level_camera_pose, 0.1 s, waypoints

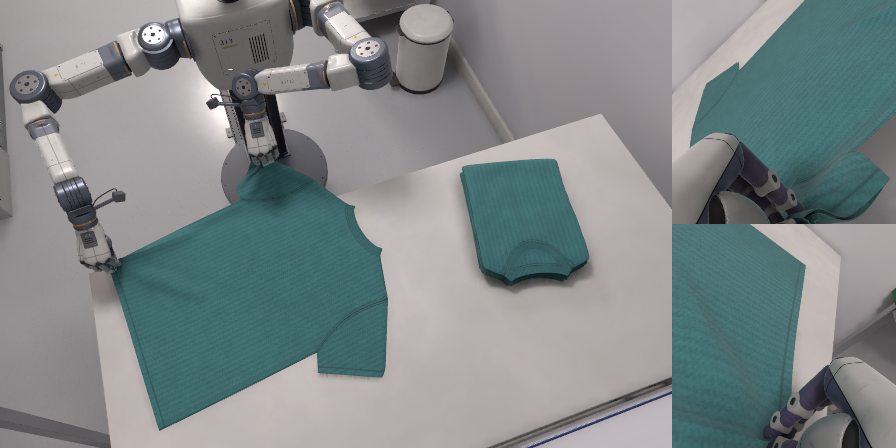R -641 1281 563, 0 100 0, 25 0 -97, 0, tips 14 42 124, 23 51 126, 8 54 127, -12 47 122, -27 49 109. L -259 1226 842, 0 100 0, -19 0 98, 0, tips 16 -37 124, 22 -50 125, 3 -45 124, -12 -47 122, -27 -49 109. Base. Camera 1333, -3 89 46, 100 4 0
R340820391500600500525500403000t500500500i500500500m500500500r500500500l500500500 L435806461500600500481500598000t500500500i500500500m500500500r500500500l500500500 B500500500

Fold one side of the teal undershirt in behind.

R337820397500600500525500403000t506538478i495476488m497487493 L436806463500600500482500598000t504464480i496523489m503508495l499499500
